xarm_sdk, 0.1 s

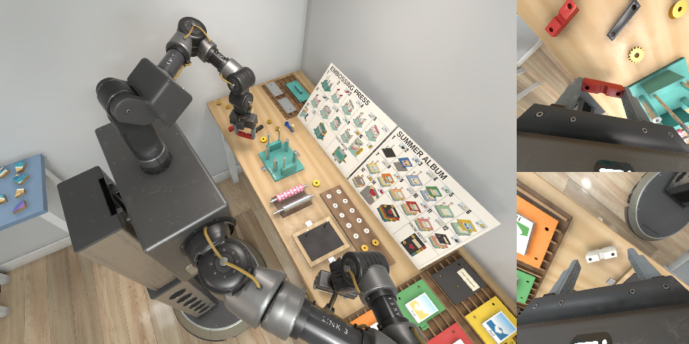R 317 -388 80, 0 0 -100, -66 75 0, 86. L 427 321 88, 0 0 -100, 59 -81 0, 69. Base. Camera 68 -413 1027, 27 47 -84, 84 -54 -4
right.set_servo_cartesian([317.2, -388.3, 80.2, 179.8, 0.0, -139.0])
right.set_gripper_position(665)
left.set_servo_cartesian([426.6, 321.1, 88.1, 179.8, 0.1, 36.4])
left.set_gripper_position(531)
base.move(0.0, 0.0, 0.0)

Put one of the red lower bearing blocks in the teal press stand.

right.set_servo_cartesian([317.4, -388.5, 80.1, 179.7, 0.0, -139.0])
left.set_servo_cartesian([432.8, 302.4, 129.8, 179.8, 0.0, 14.8])
left.set_gripper_position(455)
